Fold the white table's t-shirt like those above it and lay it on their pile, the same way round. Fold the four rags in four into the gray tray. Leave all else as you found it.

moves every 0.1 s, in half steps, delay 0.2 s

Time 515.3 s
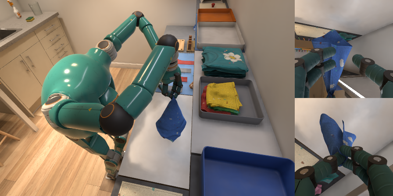C545 R517627379510599498578493562000t500493644i512502647m488503646e472589319 L518664425517550415598500520026t500522645i512479646m488479647e475600532

L487510451500494500500
L489510451500492500500
L489510451500492500500
L491510453500494500500
L491510453500492502500
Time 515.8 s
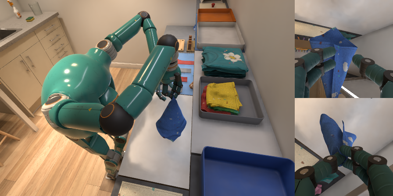C545 R517627379510599498578493562000t500493644i512502647m488503646e472589319 L515666412522550416597500526026t500522645i512479646m488479647e484598524

L493510452500490502500
L495510450500490500500
L499510452500490498500
L501508456500490500500
L502508460500490500500
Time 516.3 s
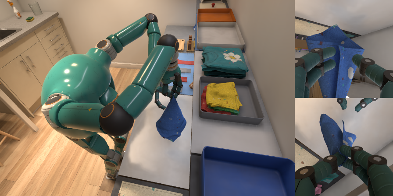C545 R517627379510599498578493562000t500493644i512502647m488503646e472589319 L514669399529550418594500533026t500522645i512479646m488479647e495597510

L502506470
L501504480500496500500
L501500490
L500500496
hold
